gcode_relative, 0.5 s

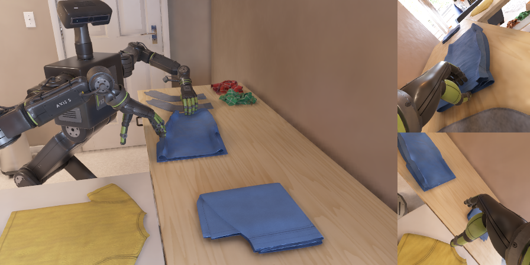R 400 -290 985, 1 -1 -100, 65 76 0, 96, tips 15 -12 123, 21 106 124, 4 106 125, -13 107 122, -28 104 102. L 282 396 800, 11 -20 -97, -50 84 -23, 26, tips 15 -24 125, 21 -66 125, 4 -64 125, -13 -65 122, -28 -66 109. Base. Camera 877 -1128 1423, -30 86 -41, 95 32 -2

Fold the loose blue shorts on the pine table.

T1 G91 G1 X0.3 Y0.3 Z-0.1
T2 G91 G1 X3.4 Y-5.8 Z1.6 A-5.0 B-3.0 C0.1 S9.7
T2 M100 (thumb) 0.0 -6.5 0.1
T2 M100 (index) 0.0 6.1 0.1
T2 M100 (middle) 0.0 8.3 0.2
T2 M100 (ring) 0.0 7.7 0.1
T2 M100 (little) -0.2 7.8 0.0
